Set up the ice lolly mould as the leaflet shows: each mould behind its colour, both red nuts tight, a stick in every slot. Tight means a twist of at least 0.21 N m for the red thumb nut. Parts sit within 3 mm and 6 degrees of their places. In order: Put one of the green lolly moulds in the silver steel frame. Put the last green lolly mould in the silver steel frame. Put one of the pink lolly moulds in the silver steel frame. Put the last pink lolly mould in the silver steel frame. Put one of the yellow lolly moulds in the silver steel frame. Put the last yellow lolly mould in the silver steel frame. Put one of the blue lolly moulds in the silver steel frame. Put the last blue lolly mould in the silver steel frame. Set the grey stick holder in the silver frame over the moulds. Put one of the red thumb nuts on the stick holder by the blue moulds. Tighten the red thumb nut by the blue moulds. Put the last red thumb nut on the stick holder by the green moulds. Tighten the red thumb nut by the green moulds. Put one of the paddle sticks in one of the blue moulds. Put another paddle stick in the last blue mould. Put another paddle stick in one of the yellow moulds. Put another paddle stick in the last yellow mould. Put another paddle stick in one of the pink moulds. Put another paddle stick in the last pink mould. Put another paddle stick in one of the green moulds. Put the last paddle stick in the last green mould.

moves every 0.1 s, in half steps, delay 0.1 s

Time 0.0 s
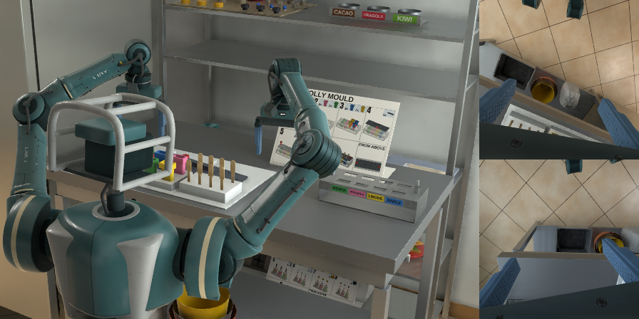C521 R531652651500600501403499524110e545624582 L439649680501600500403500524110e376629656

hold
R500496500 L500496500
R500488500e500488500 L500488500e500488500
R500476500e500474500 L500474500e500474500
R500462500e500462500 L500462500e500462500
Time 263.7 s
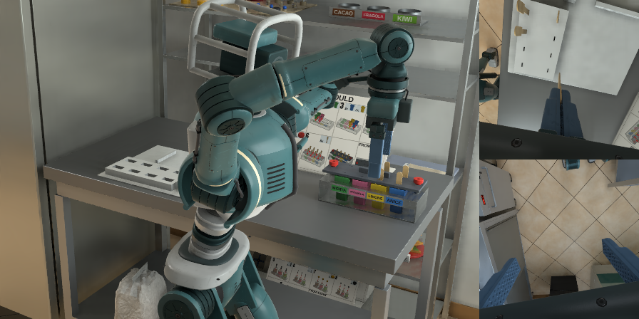C521 R568610535501600500532499595110e498582528 L500676774499600501548500588001e570639752

L612500488e590468420
L613500486e583462412
L615498487e573476410
L612498488e564490409
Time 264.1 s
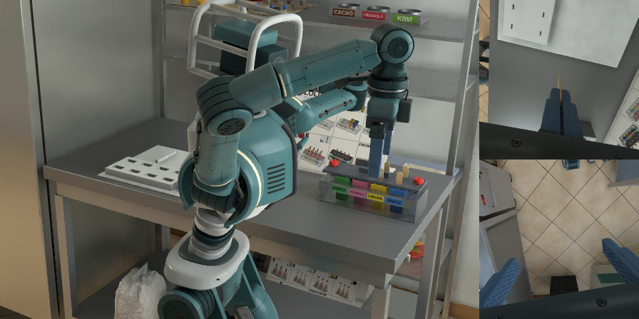C521 R568610535501600500532499595110e498583528 L526676771499600501548500588001e593634731

L612500488e556480405
L612500488e546480407
L614500489
L612498488
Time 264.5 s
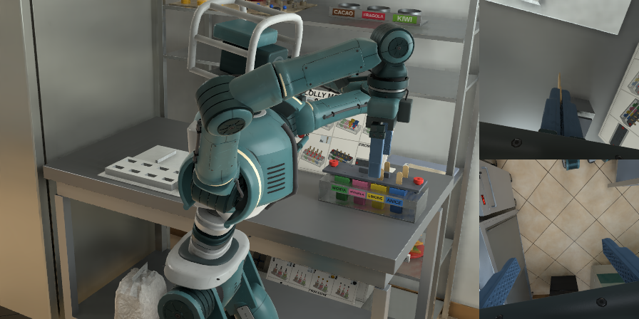C521 R568610535501600500532499595110e498582528 L547676769499600501548500588001e601631717

L612500488
L612500488e516494429
L612500488e510480433
L612498488e506488445
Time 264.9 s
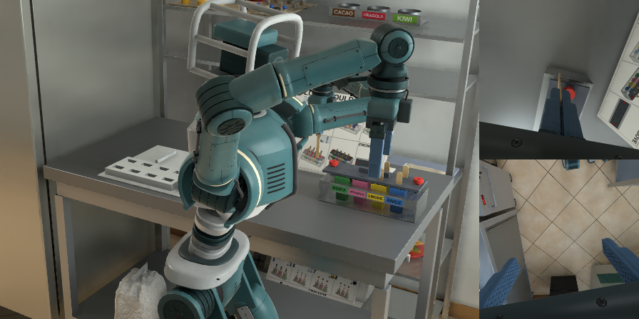C521 R568610535501600500532499595110e498582528 L571676766498600501548500588001e606632700

L612498488e505498451
L611500490e504506462
L609502489
L590512490
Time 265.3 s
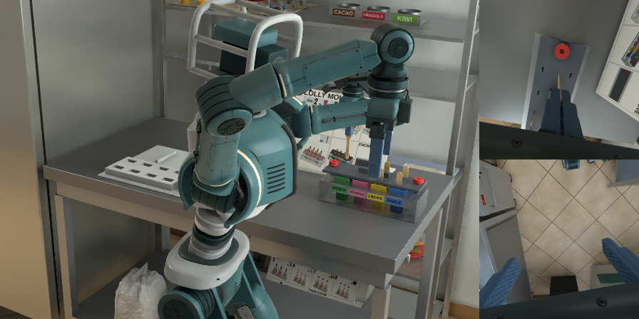C521 R568610535501600500532499595110e498582528 L594676764499600501548500588001e607631690

L569522493
L538526497
L514524498
L502514501
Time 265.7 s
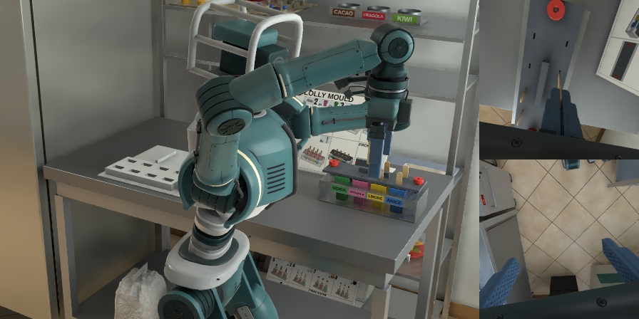C521 R568610535501600500532499595110e498583528 L609680762499600501548500588001e608633687

hold
hold
hold
L498504499
L497510501
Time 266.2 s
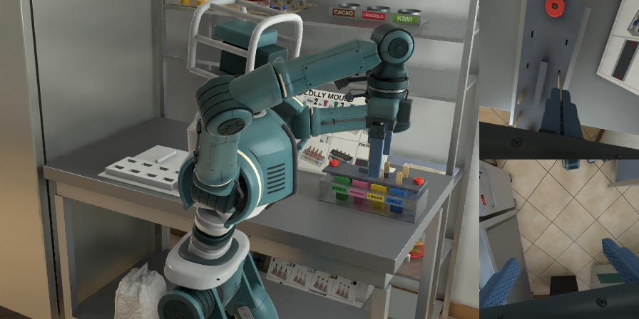C521 R568610535501600500532499595110e498583528 L610682762499600501548499588001e608634687

L499516502
L500516500
L500510500
hold
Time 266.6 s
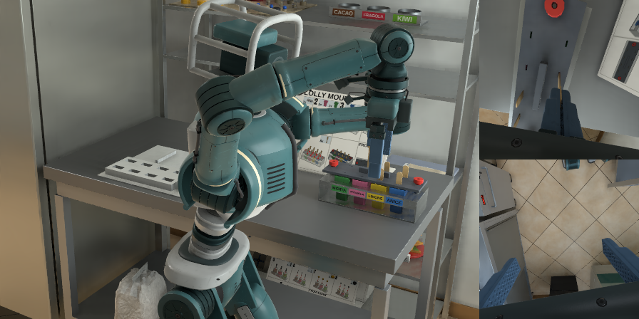C521 R568610535501600500532499595110e498583528 L609684762499600501548500588001e608635687

hold
hold
L500512500
L500528500
L500548500
